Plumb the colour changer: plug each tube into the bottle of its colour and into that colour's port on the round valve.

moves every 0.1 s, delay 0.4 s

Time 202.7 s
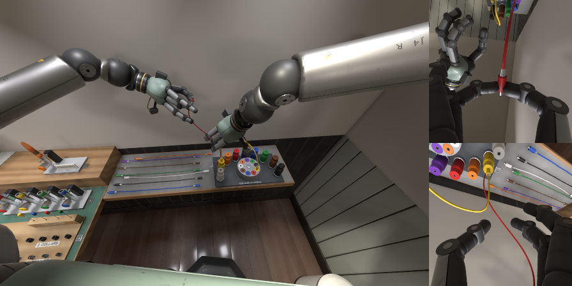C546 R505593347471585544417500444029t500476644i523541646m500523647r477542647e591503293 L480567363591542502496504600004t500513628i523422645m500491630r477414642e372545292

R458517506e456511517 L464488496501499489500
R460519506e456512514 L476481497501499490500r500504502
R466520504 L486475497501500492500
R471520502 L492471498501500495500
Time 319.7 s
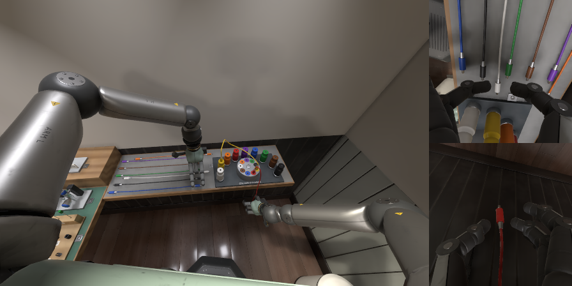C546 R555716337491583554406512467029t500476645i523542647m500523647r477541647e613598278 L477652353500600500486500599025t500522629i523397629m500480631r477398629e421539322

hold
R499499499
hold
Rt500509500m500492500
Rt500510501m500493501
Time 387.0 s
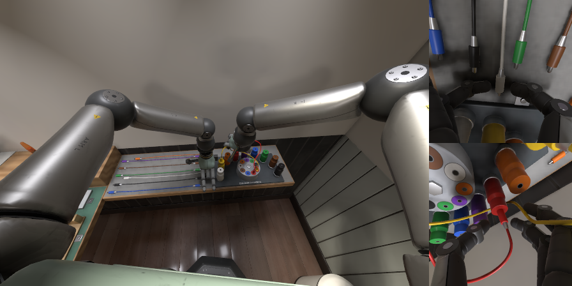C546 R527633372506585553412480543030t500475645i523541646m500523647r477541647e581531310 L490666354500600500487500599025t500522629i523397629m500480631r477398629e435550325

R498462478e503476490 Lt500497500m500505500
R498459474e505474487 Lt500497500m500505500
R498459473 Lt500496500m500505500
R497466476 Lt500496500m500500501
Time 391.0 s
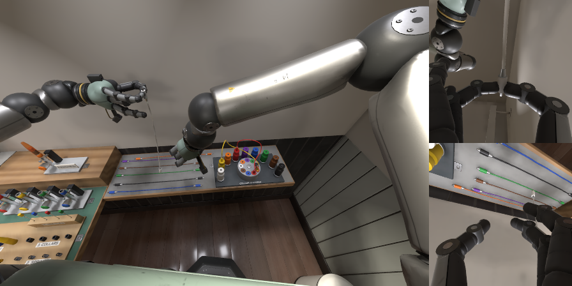C546 R471610341471585544417501444030t500475645i523541646m500523647r477541647e561515307 L448551352600500507493500600004t500513628i523422645m500491630r477422645e357551262

R491512500 L508483499
R497506500 L505491498
R500501499
hold
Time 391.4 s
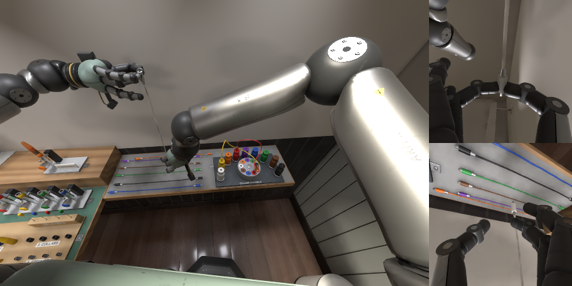C546 R461621342471585544417500444030t500475645i523541646m500523647r477541647e549522310 L451538352600500507493500600004t500513628i523422645m500491630r477422645e358549264

hold
hold
hold
hold
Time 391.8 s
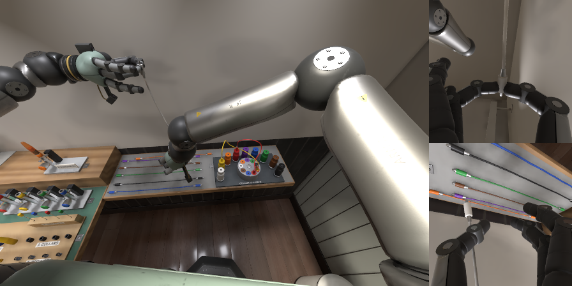C546 R459624343470585544417500444030t500475645i523541646m500523647r477541647e546526311 L452535352600500507493500600004t500513628i523422645m500491630r477422645e358549265

R502499499
Lt500485491m500526478
hold
hold
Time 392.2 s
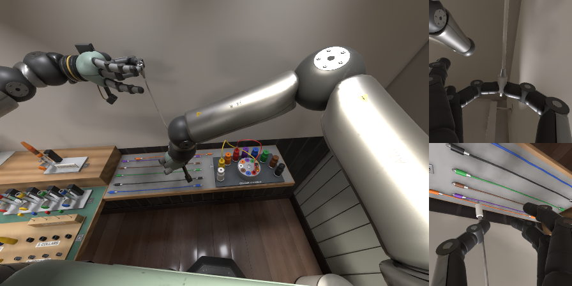C546 R459624343470585544417500444030t500475645i523541646m500523647r477541647e546525311 L452535352600500507493500600004t500513628i523422645m500491630r477422645e358549265

hold
hold
hold
hold
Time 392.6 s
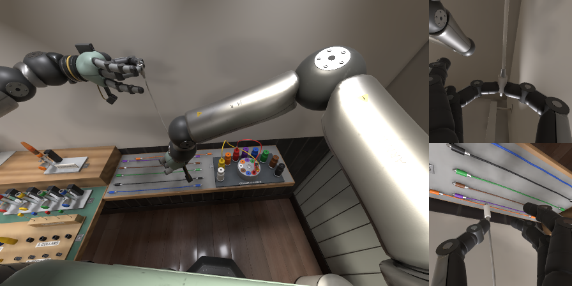C546 R459624343470585544417500444030t500475645i523541646m500523647r477541647e546525311 L452535352600500507493500600004t500513628i523422645m500492630r477422645e358549265

hold
hold
hold
hold
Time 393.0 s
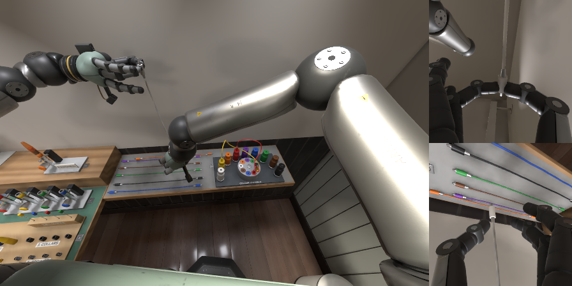C546 R459624343470585544417500444030t500475645i523541646m500523647r477541647e546525311 L452535352600500507493500600004t500513628i523422645m500492630r477422645e358549265

hold
hold
hold
hold
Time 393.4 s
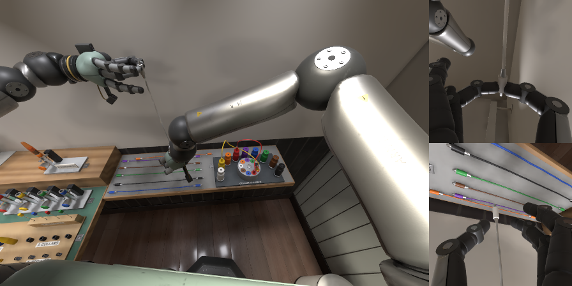C546 R459624343470585544417500444030t500475645i523541646m500523647r477541647e546525311 L452535352600500507493500600004t500513628i523422645m500492630r477422645e358549265

hold
hold
hold
hold
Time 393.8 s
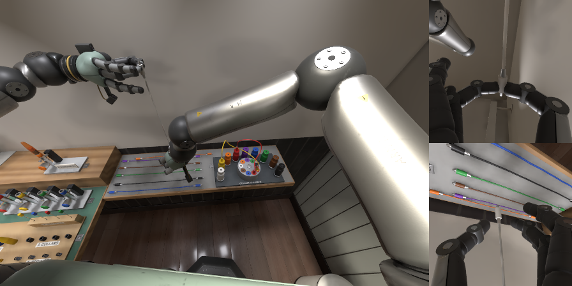C546 R459624343470585544417500444030t500475645i523541646m500523647r477541647e546525311 L452535352600500507493500600004t500513628i523422645m500492630r477422645e358549265

hold
hold
hold
hold
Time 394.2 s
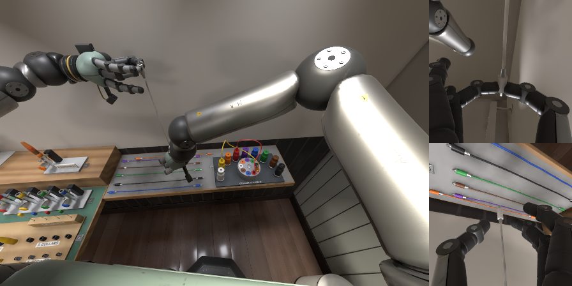C546 R459624343470585544417500444030t500475645i523541646m500523647r477541647e546525311 L452535352600500507493500600004t500513628i523422645m500492630r477422645e358549265

hold
hold
hold
hold
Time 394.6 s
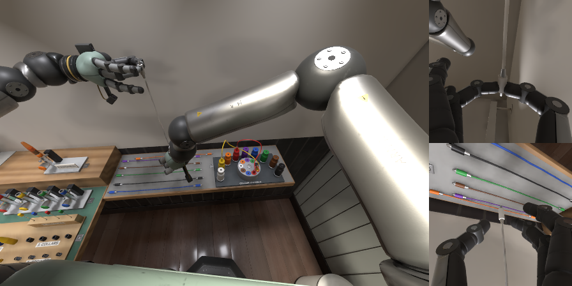C546 R459624343470585544417500444030t500475645i523541646m500523647r477541647e546525311 L452535352600500507493500600004t500513628i523422645m500492630r477422645e358549265

hold
hold
hold
hold
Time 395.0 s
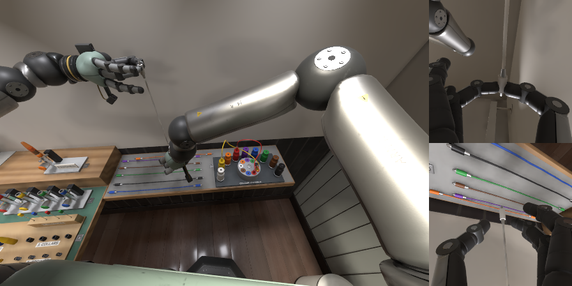C546 R459624343470585544417500444030t500475645i523541646m500523647r477541647e546525311 L452535352600500507493500600004t500513628i523422645m500492630r477422645e358549265

hold
R497502503499500500500
R492506508498500499500
R489509511497500498500
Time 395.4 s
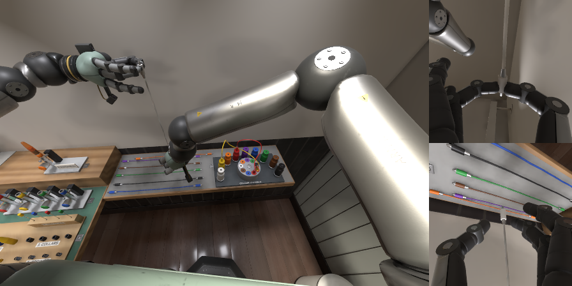C546 R459624343470585544417500444030t500475645i523541646m500523647r477541647e546525311 L452535352600500507493500600004t500513628i523422645m500492630r477422645e358549265

R489509512497500498500
R491507510498500499500
R493505508499500499500 L502499498
R496503505
